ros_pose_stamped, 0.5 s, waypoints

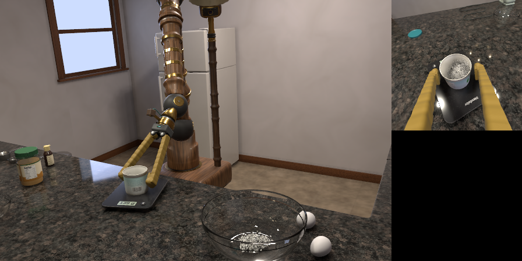R 725 312 60, 77 -2 -63, -2 -100 0, 105. Camera 1533 1099 536, -80 -53 -28, -54 84 -6
pose: {position: {x: 0.7255, y: 0.3116, z: 0.0602}, orientation: {x: 0.904, y: -0.011, z: 0.427, w: 0.004}}
gripper: {position: 0.1052}

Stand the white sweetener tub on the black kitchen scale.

pose: {position: {x: 0.7204, y: 0.3119, z: 0.0643}, orientation: {x: 0.904, y: -0.011, z: 0.427, w: 0.004}}
gripper: {position: 0.1395}
